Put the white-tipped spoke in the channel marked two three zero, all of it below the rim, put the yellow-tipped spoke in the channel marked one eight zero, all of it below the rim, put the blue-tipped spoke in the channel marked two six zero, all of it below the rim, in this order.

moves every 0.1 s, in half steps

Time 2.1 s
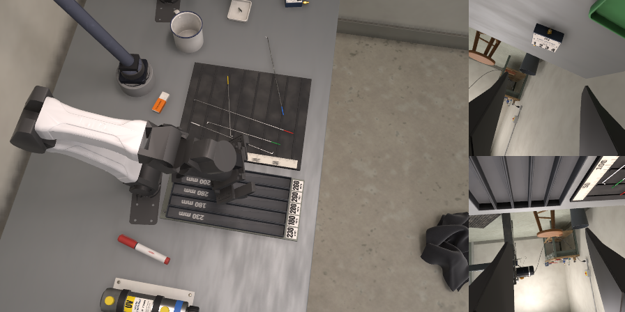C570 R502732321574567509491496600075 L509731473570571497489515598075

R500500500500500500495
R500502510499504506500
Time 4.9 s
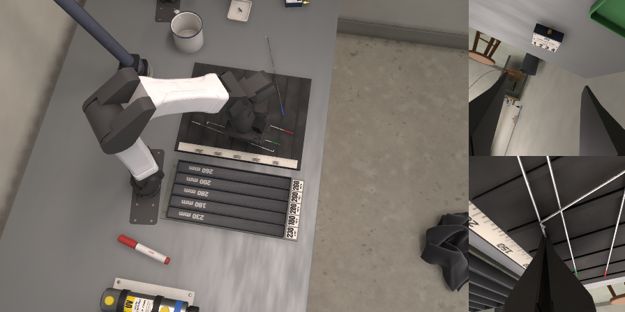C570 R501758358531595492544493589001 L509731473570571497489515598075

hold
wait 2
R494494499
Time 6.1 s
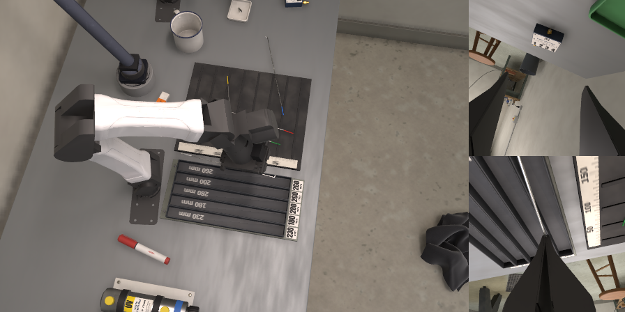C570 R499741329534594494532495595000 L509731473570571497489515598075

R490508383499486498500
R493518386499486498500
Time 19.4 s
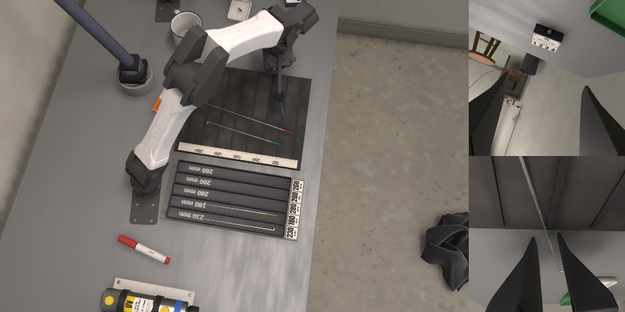C570 R522758412495589546400499491022 L509731473570571497489515598075

R493526500
hold
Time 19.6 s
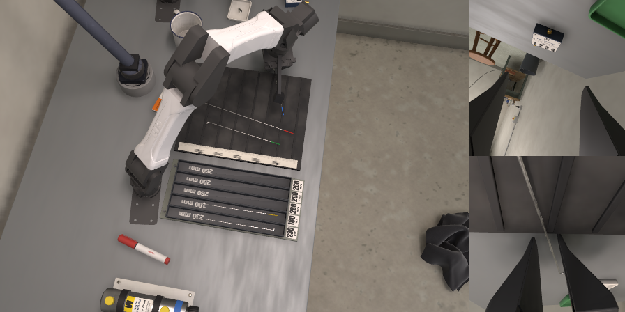C570 R522758412495589546400499491022 L509731473570571497489515598075

hold
R493518500499500506478
hold
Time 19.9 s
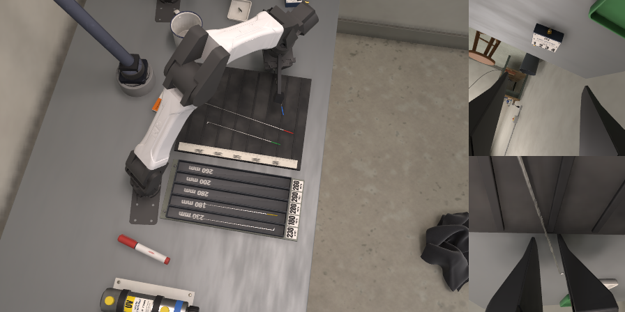C570 R521758412494589546400498491013 L509731473570571497489515598075

hold
R496516501498500501500
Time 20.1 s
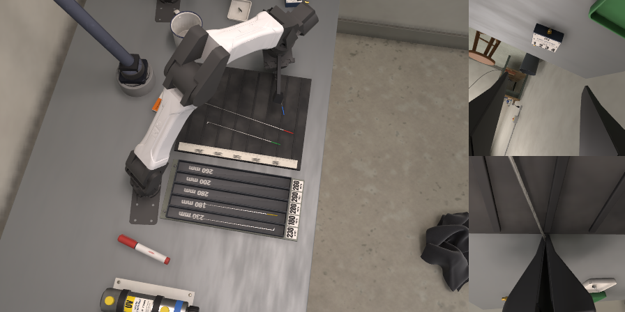C570 R521758412494589546400497491000 L509731473570571497489515598075

hold
R497518500
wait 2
R497500500
R496480498498504501500
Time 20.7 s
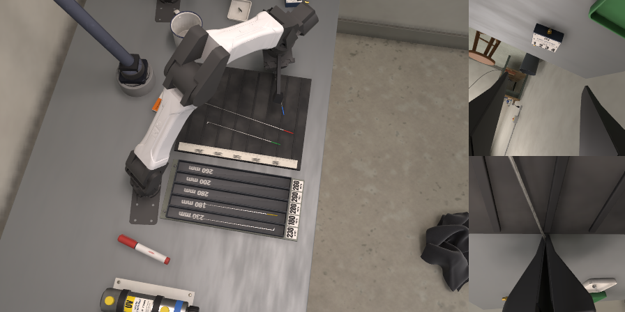C570 R521758412494589546400497491000 L509731473570571497489515598075

R494450485498524501500
R493424470502546499500
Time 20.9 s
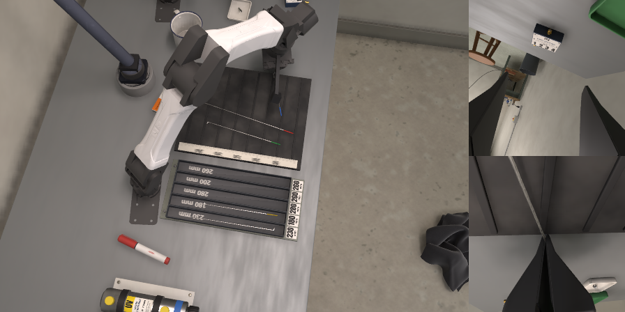C570 R520756410494589544400495498000 L509731473570571497489515598075

R487416445503560498500
R482432421505566496500
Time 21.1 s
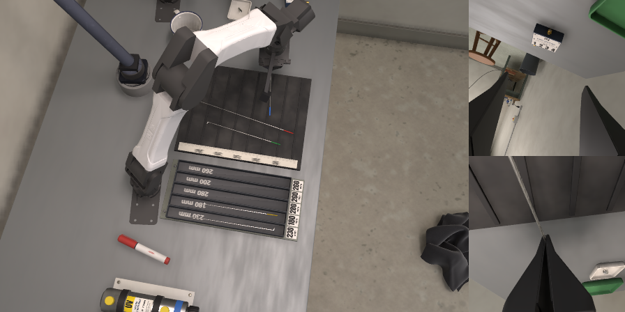C570 R519748406503589545402495517000 L509731473570571497489515598075

R482458404503570498500
R477478398500570500500
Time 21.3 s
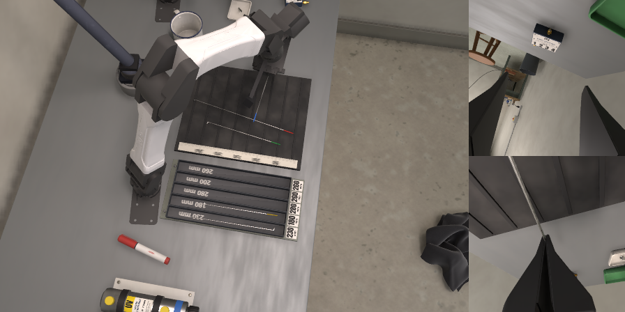C570 R517744399512589545406496534000 L509731473570571497489515598075

R476488393500570500500
R476492396500568500500
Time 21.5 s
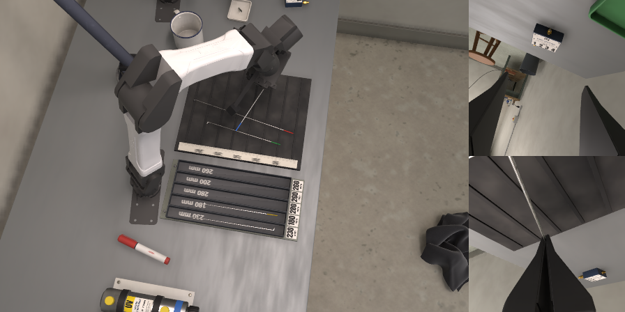C570 R514742386524589539421495561000 L509731473570571497489515598075

R477492395502570499500
R476494393503570498500
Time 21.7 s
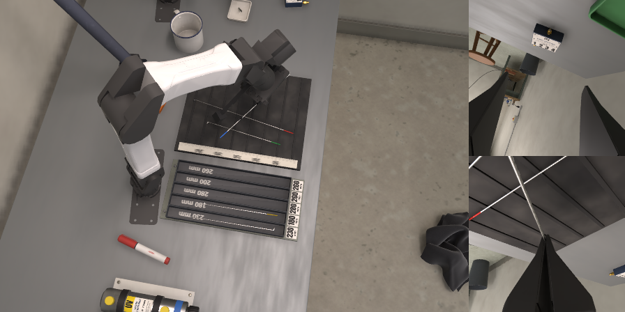C570 R512742376532589532437495577000 L509731473570571497489515598075

R474500390503570498500
R474506390502570499500
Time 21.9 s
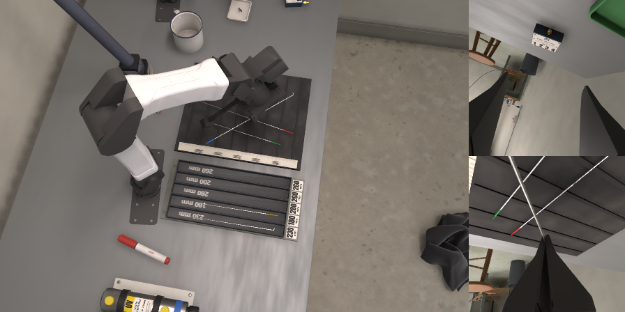C570 R509742365539589524457495590000 L509731473570571497489515598075

R475508392502570499500
R474510395502568499500
